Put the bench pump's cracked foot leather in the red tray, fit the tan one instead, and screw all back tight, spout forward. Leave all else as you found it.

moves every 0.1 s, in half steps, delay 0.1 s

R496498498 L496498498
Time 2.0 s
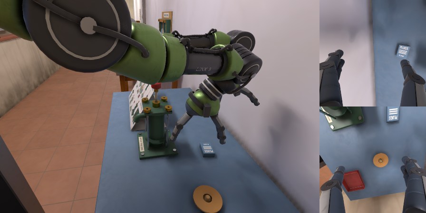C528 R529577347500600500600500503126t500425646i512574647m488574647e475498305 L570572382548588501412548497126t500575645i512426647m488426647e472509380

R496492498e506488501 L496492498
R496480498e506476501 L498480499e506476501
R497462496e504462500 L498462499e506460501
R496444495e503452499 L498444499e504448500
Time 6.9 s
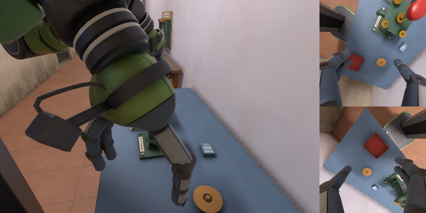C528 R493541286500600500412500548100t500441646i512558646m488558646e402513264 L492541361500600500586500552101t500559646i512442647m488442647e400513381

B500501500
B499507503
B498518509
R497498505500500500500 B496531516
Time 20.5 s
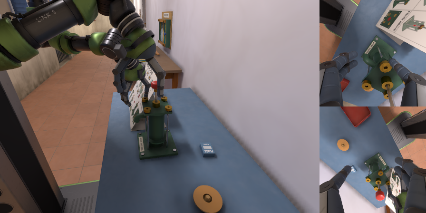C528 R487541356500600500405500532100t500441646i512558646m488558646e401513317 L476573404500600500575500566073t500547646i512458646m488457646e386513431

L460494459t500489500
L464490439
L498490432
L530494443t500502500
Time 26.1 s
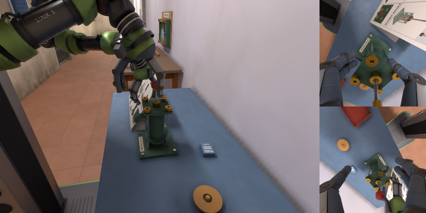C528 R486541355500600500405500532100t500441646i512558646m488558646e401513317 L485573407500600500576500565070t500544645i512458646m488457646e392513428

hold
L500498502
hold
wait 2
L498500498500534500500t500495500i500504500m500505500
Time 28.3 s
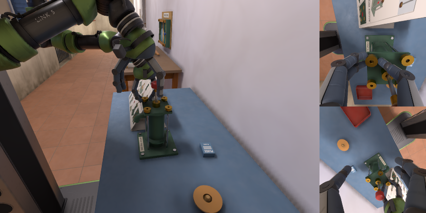C528 R486541355500600500405500532100t500441646i512558646m488558646e401513317 L485573407500600501599500510022t500519644i512480646m488480646e386513431

L498496500500458500500t500473486i500523490m500524490
L498496500500418500500t500473486i500524490m500525490
L498494500500386498500
L498494500500370498500
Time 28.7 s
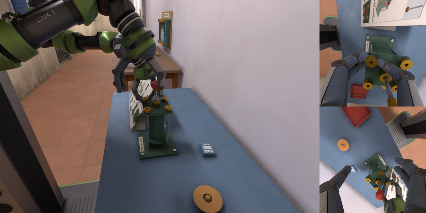C528 R487541355500600500405500532100t500441646i512558646m488558646e401513317 L485573407499600500596501528018t500517643i512482645m488481646e388513430

L498492500503364496500m500525489
L498492498502362498500
L498492498502362498500
L500490498502370498500
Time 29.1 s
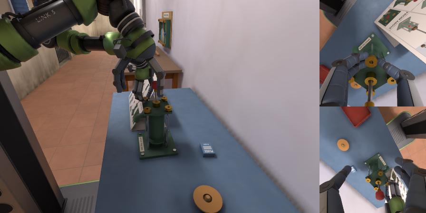C528 R486541355500600500405500532100t500441646i512558646m488558646e401513317 L485573407499600499553501585018t500517643i512483645m488481646e396513427

L500490498504404499500
hold
hold
hold
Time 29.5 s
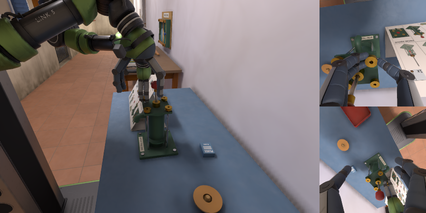C528 R486541355500600500405500532100t500441646i512558646m488558646e401513317 L485572407500600500497500600018t500517643i512482645m488481646e406511423

hold
Lt500475488i500521492m500523491
Lt500481492i500516494m500519493
Lt500482493i500515495m500518494
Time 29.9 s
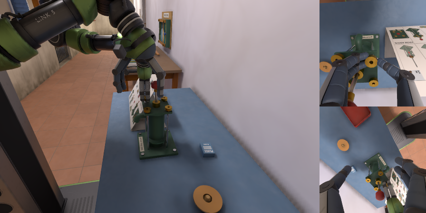C528 R487541355500600500405500532100t500441646i512558646m488558646e401513317 L485572407500600501495499600018t500517643i512482645m488481646e406511422

L496500501m500518493
hold
hold
Rt500508500i500491500m500491500 L496490501500524500500t500480491i500517493m500520492
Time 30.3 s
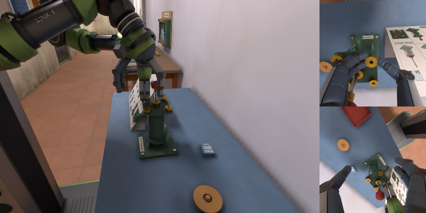C528 R486541355500600500405500532100t500441646i512558646m488558646e401513317 L485572407500600501495499600019t500517643i512482646m488481646e406511422

Rt500512500i500487500m500487500 L496478501498548500500t500477489i500520492m500522491
Rt500511500i500487500m500487500 L498468500498576500500t500476488i500521491m500523490
Rt500511500i500487500m500487500 L498464500500592500500
Rt500512500i500488500m500488500 L498464500500602500500t500481492i500516494m500519493
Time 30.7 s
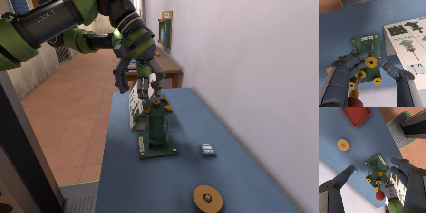C528 R487541355500600500405500532079t500451646i512547646m488547646e401513317 L485570407500600500516500599018t500517643i512482646m488481646e403512424

Rt500512500i500488500m500488500 L495464503500600498500t500479491i500518493m500521492
Rt500512500i500489500m500489500 L480468518500572498500t500476488i500521491m500524489
R498504508t500504499i500497500m500497500 L457478538t500473486i500523490m500526488
R502528541500504500500t500515496i500488498m500488498 L430512561t500475488i500521491m500524490
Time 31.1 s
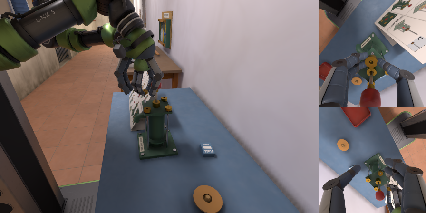C528 R486541355500600500405500532048t500466646i512531646m488531646e401513317 L483564408500600500566500575018t500517643i512482646m488481646e391513429

R505556583500508500500t500504500i500497500m500497500 L408550577500500500500t500481492i500517494m500519493
R508574626500512500500t500515497i500488498m500488498 L396584585t500482493i500515494m500518493
R510580649500512500500t500496502i500503501m500503501 L395602584500494500500
R508586637500512500500 L397614581
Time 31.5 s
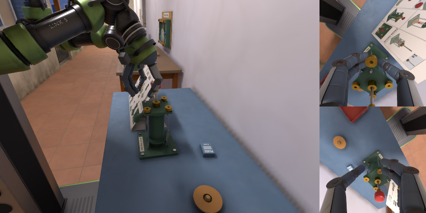C528 R487548366500600500406500535033t500475644i512525646m488525646e406513320 L472570418500600500568500574019t500517643i512482646m488481646e378513433

R506592608500514498500 L402620576500494498500
R503580564502536498500 L406628568t500479490i500518493m500521491
R500562531502562498500t500499500 L412634559500494498500t500476488i500520491m500523490
R498546508502584500500 L422644549t500473486i500523490m500526489
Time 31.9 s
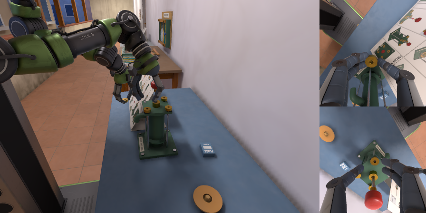C528 R489562385500600499410500544041t500471646i512528647m488528647e415513329 L456589431500600500566500575019t500517644i512482646m488481646e363510436

R498540500500594500500 L435648539500496500500m500526488
R498538498500596500500 L453640527500496500500i500521491
R498536498500592500500 L470620516
R498526498500566500500 L482592507
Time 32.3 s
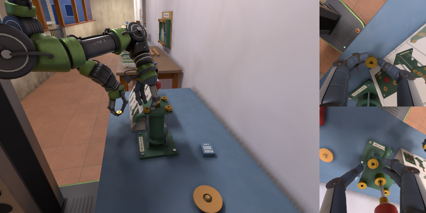C528 R489571386500600501447500585041t500470646i512529647m488529647e422511337 L445615439500600500563500577018t500517643i512484645m488481646e364511433

R499514496498538500500 L491564502
L496536499
hold
R498498500
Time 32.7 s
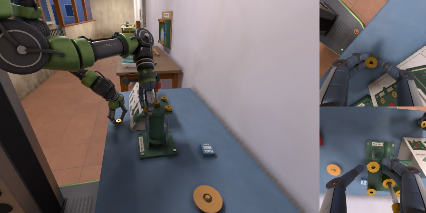C528 R489573386500600500467500594041t500470646i512529647m488529647e424511339 L444625440500600500563500578018t500517643i512484645m488481646e369512432

hold
hold
hold
hold
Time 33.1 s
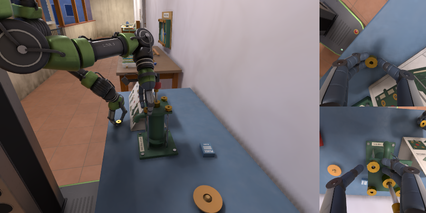C528 R489573386500600500468500595041t500470646i512529647m488529647e425511339 L444626440500600500563500578018t500517643i512484645m488481646e369512432

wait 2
L500498498
hold
L500498498
hold
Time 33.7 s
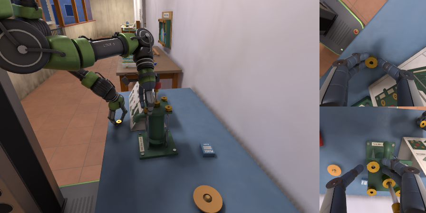C528 R489573386500600500467500595041t500470646i512529647m488529647e425511339 L444626440500600500563500578018t500517643i512484645m488481646e369512432

hold
Rt500509500i500492500m500492500 Lt500486494i500511496m500514495
Rt500512500i500488500m500488500 Lt500499500i500501500m500501500
Rt500512500i500488500m500488500 Lt500501500i500499500m500499500
Rt500504499i500497499m500497499 Lt500502500i500498500m500498500
Rt500514494i500490496m500491496 Lt500503500i500497500m500497500
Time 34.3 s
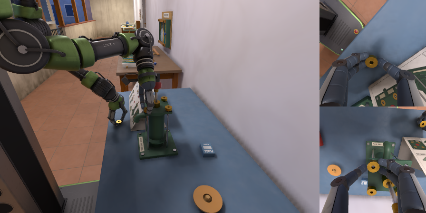C528 R489573386500600500467500595022t500480646i512519647m488519647e425511339 L444626440500600500563500578021t500519644i512482646m488479646e369512432

Rt500526487i500481492m500481492 Lt500507500i500491500m500493500
Rt500532482i500475489m500476489 Lt500509501i500491500
Rt500530483
Rt500530483i500475489m500476489 Li500497501
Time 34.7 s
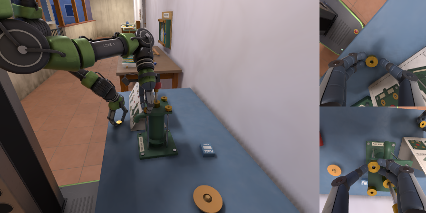C528 R489574386500600500467500595018t500483644i512518646m488518646e425511339 L444626440500600500563500578037t500527644i512474646m488472647e369512432

hold
Lt500501501
Li500499500
L498488500
L498466500
R496496499500478500500 L498446500
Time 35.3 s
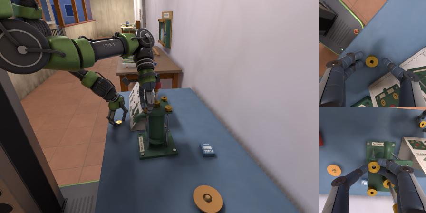C528 R489574386500600500467500595018t500483644i512518646m488518645e425511339 L444625440500600500563500578042t500530646i512472647m488471647e369512432

R498498502500438500500 L498436498
R498498502500400500500 L496444499
R498498502500376498500 L498462498
R498496502500366498500 L498482500
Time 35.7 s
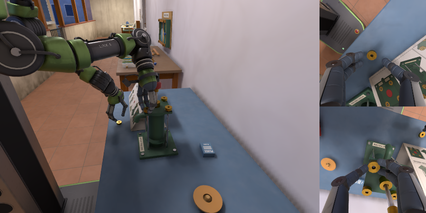C528 R489574386499600500438499578018t500483644i512518646m488517645e420512334 L444616440500600500563500578042t500530646i512471647m488471647e362510433

R498496502500362498500
R498498502500362498500
R496498501500362498500
R498496502501386496500
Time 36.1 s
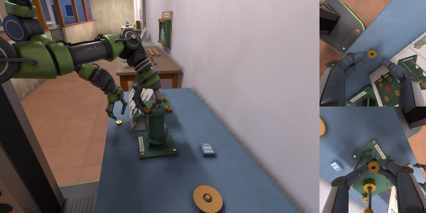C528 R489574386498600500403498524018t500483644i512517646m488517645e414513327 L444615440500600500563500578042t500530646i512471647m488471647e362510433

R498496500501426494500
hold
hold
hold
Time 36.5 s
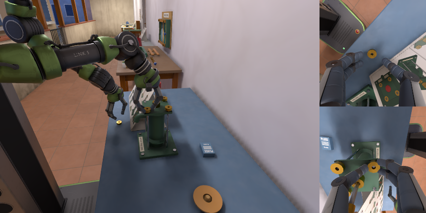C528 R489574386500600499403500475018t500483644i512517646m488517645e410513323 L444615440500600500563500578042t500530646i512471647m488471647e362510433

hold
hold
R498494500t500516494i500487496m500488496
R498490500t500499500i500499500m500499500
R498474500t500499500i500501500m500501500
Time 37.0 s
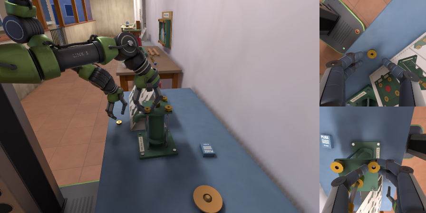C528 R489573386500600500404500473018t500483644i512518646m488518646e409513322 L444615440500600500563500578042t500530646i512471647m488471647e362510433

R492462498500504500500t500498500i500502500m500502500
R463466500500532502500t500497499i500503499m500503499
R428480501500566502500t500491500i500509500m500509500
R401492504500592500500t500482501i500517500m500517501
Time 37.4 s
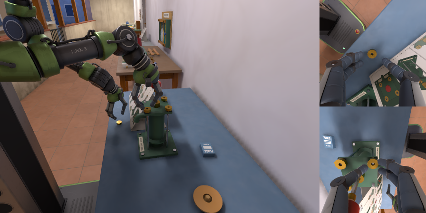C528 R488569386500600500403500477023t500480644i512520646m488520646e409513322 L444615440500600500563500578042t500530646i512471647m488471647e362510433

R397498503500598498500t500480501i500520500m500520501
R424514500500574498500t500485501
R462528498500544498500t500492500i500509500m500509500
R506530489
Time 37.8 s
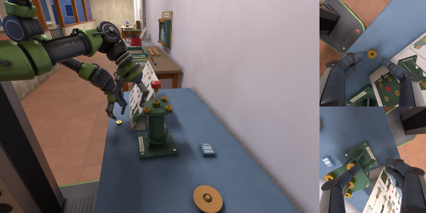C528 R472569387500600500404500528065t500458645i512541646m488540647e407513320 L444614440500600500563500578042t500530646i512471647m488471647e362510433

R539522482
R551512488t500499500
R549508500
R541504519
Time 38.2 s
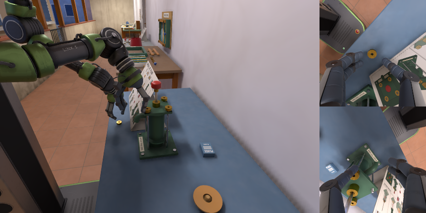C528 R476573385500600500406500533067t500459645i512543646m488543647e408513321 L444614440500600500563500578042t500530646i512471647m488471647e362510433

R532504533t500497500
R518500543t500498500 L500500500
R500498547
R481498541t500504501
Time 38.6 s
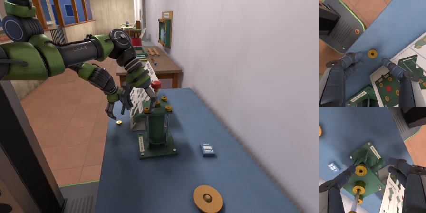C528 R482573388500600500406500534074t500451645i512543646m488543647e412513326 L444614439500600500563500578042t500530646i512471647m488471647e362510433

R464496533t500506501
R445492519t500508501
R432490502t500511500
R439492469t500513500
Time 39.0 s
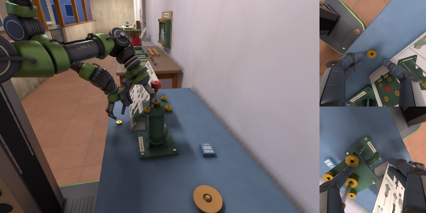C528 R478573395501600501405501532076t500450646i512543646m488543647e412513327 L444615440500600500563500578042t500530646i512471647m488471647e362510433

R462498439t500509500
R503500437t500501500
R537506451t500497500
R552506476t500496500
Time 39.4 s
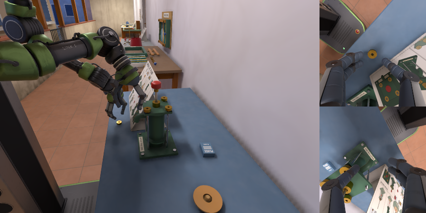C528 R472572388501600500406501533065t500460646i512543646m488543647e408513321 L444614439500600500563500578042t500530646i512471647m488471647e362510433

R549506500t500497500
R541504521
R532502533t500496500
R517500544t500498500
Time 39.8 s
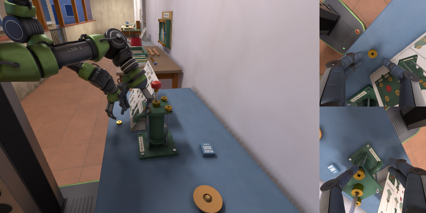C528 R480573385500600500406500534072t500454646i512543646m488543647e411513325 L444614439500600500563500578042t500530646i512471647m488471647e362510433

R500498547
R483498543t500504500
R466496536t500507500
R445492521t500508500
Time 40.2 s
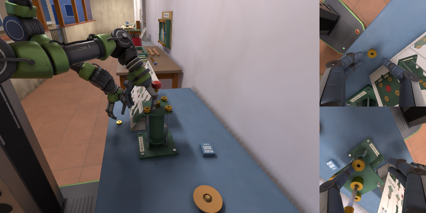C528 R482573392500600500406500533076t500449645i512543646m488543647e413513328 L444615439500600500563500578042t500530646i512471647m488471647e362510433

R430490502t500510500
R439492469t500511500
R462496439
R503500437t500501500
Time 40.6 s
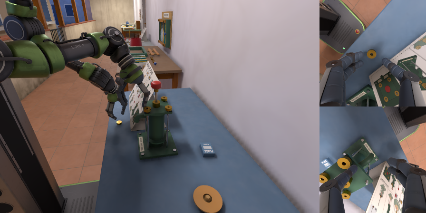C528 R473572394501600500405501532068t500457645i512543646m488543647e411513325 L444615440500600500563500578042t500530646i512471647m488471647e362510433

R537504451t500497500
R552506478
R551506500
R541504521t500497500
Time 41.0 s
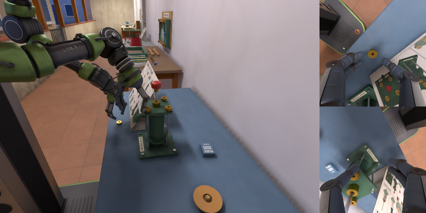C528 R476573385500600500406500533068t500458645i512543646m488543647e408513321 L444614439500600500563500578042t500530646i512471647m488471647e362510433

R531500535
R517500544t500498500
R500498547t500502500
R481498541t500505501
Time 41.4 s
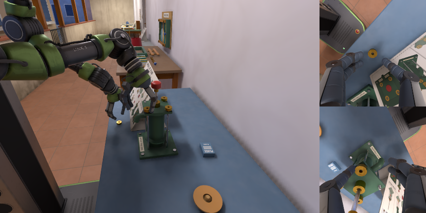C528 R482573388500600500406500534075t500451645i512543646m488543647e412513326 L444614439500600500563500578042t500530646i512471647m488471647e362510433

R470496535t500507501
R471498521t500509501
R478498510t500510500
Rt500511500
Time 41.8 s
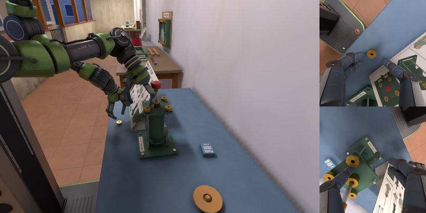C528 R480573394501600500405501533076t500450646i512543646m488543647e414513329 L444615440500600500563500578042t500530646i512471647m488471647e362510433

hold
hold
hold
R472496496t500500499
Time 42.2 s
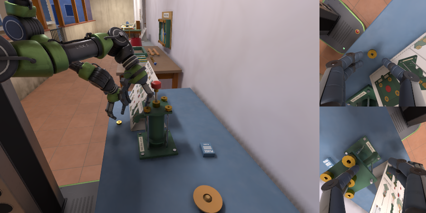C528 R478573395501600500405500533065t500461646i512543646m488543647e413513329 L444615440500600500563500578042t500530646i512471647m488471647e362510433

R451492492t500499499
R448492467t500498500
R467496444t500496500
R504500440
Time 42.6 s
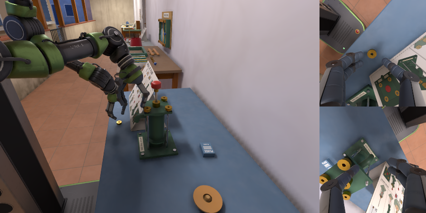C528 R473572393501600500406501533066t500460645i512543646m488543647e411513325 L444615440500600500563500578042t500530646i512471647m488471647e362510433

R537504452
R552506476
R551506498
R541504519t500497500
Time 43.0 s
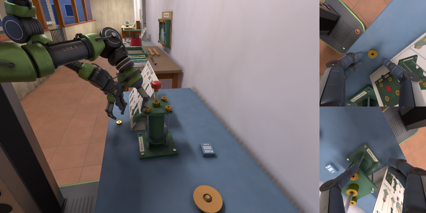C528 R477573385500600500406500533067t500459645i512543646m488543647e409513322 L444614439500600500563500578042t500530646i512471647m488471647e362510433

R531502535t500496501
R517498544t500498501
R502498547
R483498543t500505500
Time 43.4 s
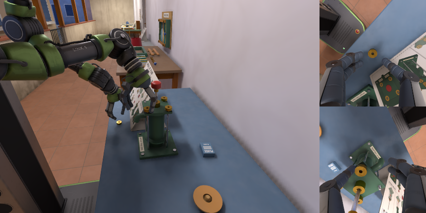C528 R482573389500600500406500534075t500451646i512543646m488543647e413513327 L444614439500600500563500578042t500530646i512471647m488471647e362510433

R466496536
R444492521t500508500
R432490502t500510500
R439492469t500511500
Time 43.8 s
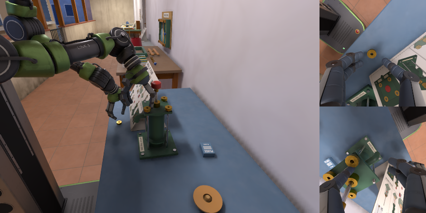C528 R479573395501600501405501533077t500449645i512543646m488543647e413513328 L444615440500600500563500578042t500530646i512471647m488471647e362510433

R462496439
R503500437t500501500
R537506451t500497500
R552506478
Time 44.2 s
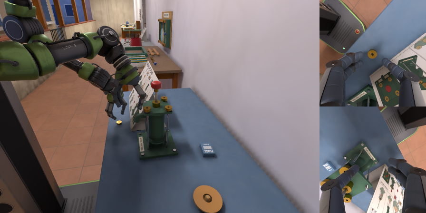C528 R472572388501600500405500533066t500459646i512543646m488543647e408513321 L444614439500600500563500578042t500530646i512471647m488471647e362510433

R549506500
R541504521t500496500
R532502533t500496500
R517500544
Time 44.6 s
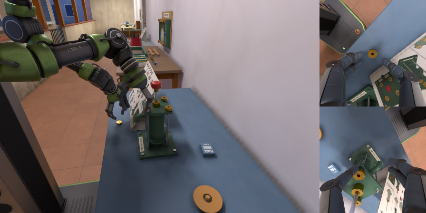C528 R479573385500600500406500534070t500456645i512543646m488543647e410513323 L444614439500600500563500578042t500530646i512471647m488471647e362510433

R502500547
R483498543t500504500
R466496536t500506500
R444492521t500508500
